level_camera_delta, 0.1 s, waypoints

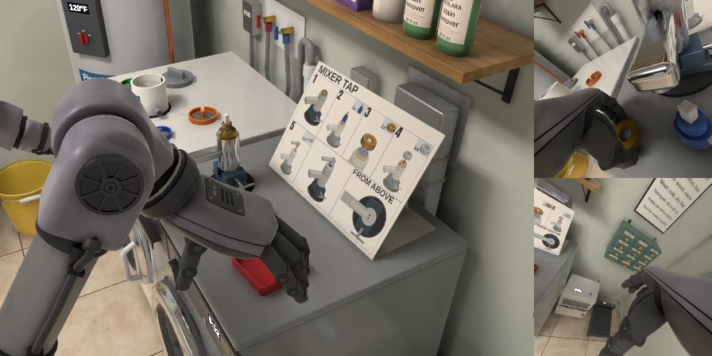R -33 419 403, 0 100 0, 99 0 15, 96, tips 15 -12 123, 26 105 124, 5 106 125, -16 106 122, -40 102 103. L -259 807 1111, 0 100 1, -36 1 -93, 49, tips 15 -14 124, 23 -78 125, 5 -77 125, -11 -40 65, -27 -38 59. Base. Camera 822, 0 59 81, 100 1 0

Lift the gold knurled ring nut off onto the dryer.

R500501500 L500478500500499500479t501492500i500503499m500503499r500500499l500500500 B500500500
